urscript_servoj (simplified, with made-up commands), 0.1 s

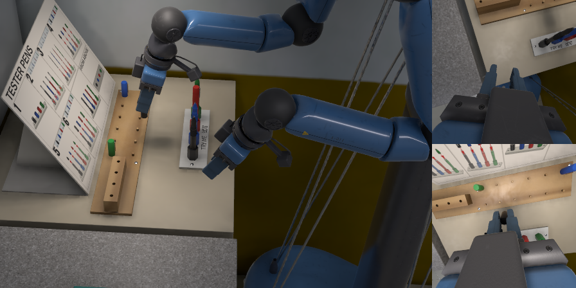R joints -22 10 95 -5 -91 21, 527 -61 976, 27 0 -96, 0 -100 0, 15. L joints -1 -29 133 12 -76 -24, 354 164 1004, 45 -22 -87, -43 -90 0, 30. Torso joints 828. Base. Camera 358 1171 1943, 0 -75 -66, -100 -4 5
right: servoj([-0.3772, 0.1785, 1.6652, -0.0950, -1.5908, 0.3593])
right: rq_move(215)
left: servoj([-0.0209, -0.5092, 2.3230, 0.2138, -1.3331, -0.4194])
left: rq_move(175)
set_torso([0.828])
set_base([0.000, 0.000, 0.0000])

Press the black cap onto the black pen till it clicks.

right: servoj([-0.4588, 0.1157, 1.8264, -0.1134, -1.7026, 0.4258])
right: rq_move(255)
set_base([0.000, 0.000, -0.0001])
